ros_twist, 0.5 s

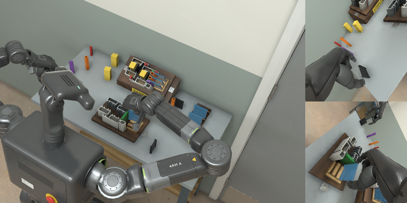R 428 -65 86, 34 1 -94, -1 100 1, 38, tips 15 9 125, 15 80 126, 6 45 63, -10 42 56, -22 41 51. L 392 357 77, 0 0 -100, -91 42 0, 41, tips 15 -9 125, 15 -85 126, 6 -44 75, -9 -40 65, -21 -39 60. Base. Camera -345 -509 1277, 57 27 -78, 50 -86 7

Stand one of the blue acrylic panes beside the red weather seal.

right_twist: {linear: {x: 0.000, y: -0.001, z: 0.035}, angular: {x: 0.00, y: 0.00, z: 0.00}}
right_gripper: {position: 0.047}
right_thumb: {thumb_x: 0.000, thumb_y: -0.018, thumb_z: 0.000}
right_index: {index_x: -0.001, index_y: 0.023, index_z: 0.000}
right_middle: {middle_x: 0.000, middle_y: -0.001, middle_z: 0.006}
right_ring: {ring_x: 0.000, ring_y: -0.002, ring_z: 0.003}
right_little: {little_x: 0.000, little_y: 0.001, little_z: 0.003}
left_twist: {linear: {x: 0.000, y: 0.000, z: 0.000}, angular: {x: 0.00, y: 0.00, z: 0.00}}
left_gripper: {position: 0.041}
left_thumb: {thumb_x: 0.000, thumb_y: 0.000, thumb_z: 0.000}
left_index: {index_x: 0.000, index_y: 0.000, index_z: 0.000}
left_middle: {middle_x: 0.000, middle_y: 0.000, middle_z: 0.000}
left_ring: {ring_x: 0.000, ring_y: 0.000, ring_z: 0.000}
left_little: {little_x: 0.000, little_y: 0.000, little_z: 0.000}
cmd_vel: {linear: {x: 0.000, y: 0.000}, angular: {z: 0.000}}
